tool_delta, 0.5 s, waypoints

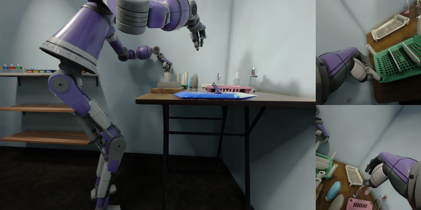R 222 -195 820, 34 82 47, 47 -58 67, 24, tips 15 27 125, 23 66 125, 6 67 126, -10 40 66. L 90 -81 1313, 0 100 0, -99 0 -11, 15, tips 15 -30 124, 24 -59 126, 7 -61 125, -10 -43 56. Base. Camera 806, 0 16 99, 100 0 0

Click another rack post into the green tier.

R500500500500500500501t500500500i500500500m500500500r500500500 L503504506500503500486t502485496i498509497m500506498r500500500 B500500500
